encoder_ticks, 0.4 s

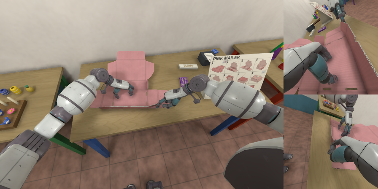R joints 25 60 -39 110 79 -56 -32, 476 -258 833, -14 1 -99, 45 89 -5, 0, tips 44 96 117, 41 135 150, 7 50 80. L joints 44 27 -48 85 69 -66 -48, 643 30 802, 1 0 -100, -16 99 0, 72, tips 21 -12 153, 29 -105 154, 6 -103 154. Torso joints 561. Base. Head -9 54. Camera 106 -12 1532, 58 -9 -81, -16 -99 0
2328,2727,1602,3303,2950,1409,1686,0,44,96,117,41,135,150,7,50,80,2548,2351,1504,3010,2832,1297,1500,72,21,-12,153,29,-105,154,6,-103,154,561,0,0,2048,1942,2665

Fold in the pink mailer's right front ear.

2451,2625,1558,3221,2930,1306,1728,0,44,96,118,39,137,149,7,50,80,2543,2349,1500,2995,2831,1304,1487,71,22,-13,153,30,-103,155,5,-103,155,560,0,0,2048,1942,2665
